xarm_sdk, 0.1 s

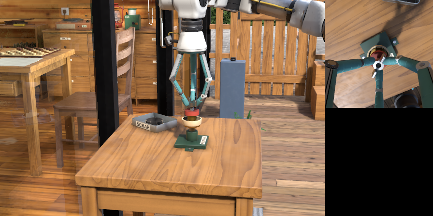R 474 -6 947, 0 0 -100, -81 -59 0, 16, tips 0 -15 199, 11 7 199, -12 8 199. Camera 223 1270 1296, 25 -93 -27, -97 -25 -2
arm.set_servo_cartesian([473.9, -5.6, 946.8, 180.0, -0.1, -54.1])
arm.set_gripper_position(75)
arm.move_thumb(0.0, -14.5, 199.1)
arm.move_index(11.2, 7.1, 199.0)
arm.move_middle(-12.2, 8.1, 199.3)

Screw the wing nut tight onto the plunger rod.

arm.set_servo_cartesian([473.6, -5.9, 944.6, 180.0, -0.1, -54.1])
arm.set_gripper_position(4)
arm.move_thumb(0.0, -6.2, 196.9)
arm.move_index(1.1, 1.6, 195.1)
arm.move_middle(-0.5, -0.2, 194.4)
